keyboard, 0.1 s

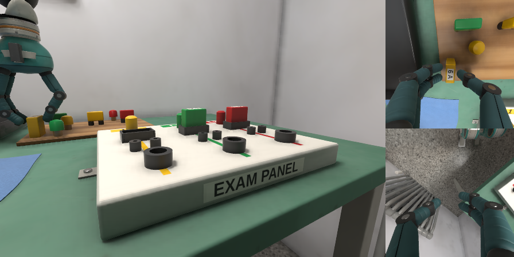R 379 -60 162, -2 100 0, -97 -2 26, 34, tips 0 -26 145, 12 25 146, -12 25 147. L -331 50 373, 0 100 -1, 90 1 43, 27, tips 0 22 145, 12 -21 147, -12 -22 147. Base. Head 14 12. Camera 101, 0 20 98, 100 0 0

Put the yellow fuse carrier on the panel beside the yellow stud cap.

L> f1
